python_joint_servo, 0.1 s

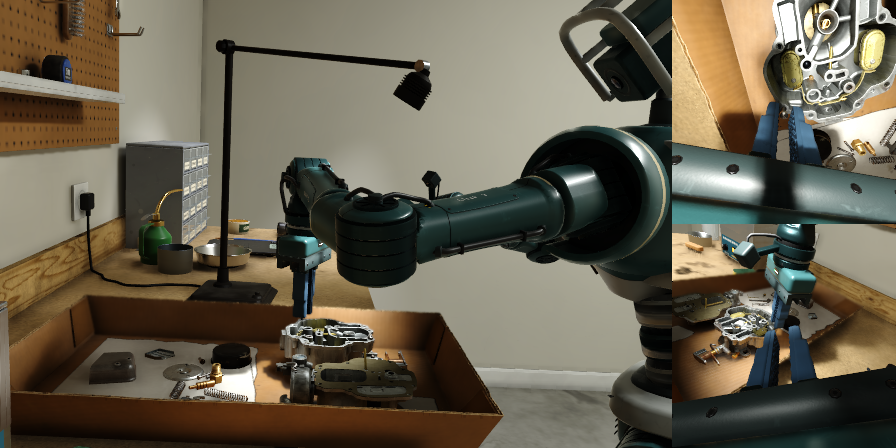R joints 58 14 -68 102 -101 31 -43, 407 193 182, 6 98 -21, 91 3 42, 12. L joints 60 70 -56 108 82 -99 56, 417 367 86, 0 0 -100, -38 92 0, 12. Torso joints 428. Camera -231 1007 368, 67 -73 -16, -73 -68 6
right.servo_j([1.006, 0.249, -1.186, 1.778, -1.765, 0.540, -0.757])
right.gripper.move(0.012)
left.servo_j([1.046, 1.227, -0.972, 1.879, 1.438, -1.720, 0.984])
left.gripper.move(0.012)
torso.move(0.428)

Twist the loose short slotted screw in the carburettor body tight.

left.servo_j([1.027, 1.223, -0.950, 1.883, 1.425, -1.727, 1.458])
